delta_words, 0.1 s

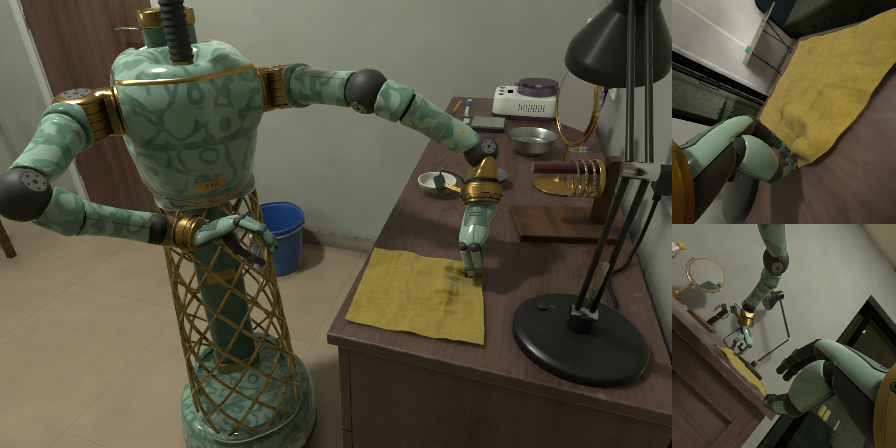R -135 428 639, 77 59 -24, 56 -81 -18, 30, tips 13 18 104, 18 61 105, 3 61 105. L 214 466 618, 19 98 -9, 39 1 92, 0, tips 14 -34 103, 14 -47 104, 5 -37 53. Camera 1277, -2 51 86, 100 4 0

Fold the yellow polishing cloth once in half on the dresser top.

R right 0 tipaway 0 open 1t500500500i500500500m500500500 L right 1 down 1 away 2 tipaway 0t501492498i501508497m500500500
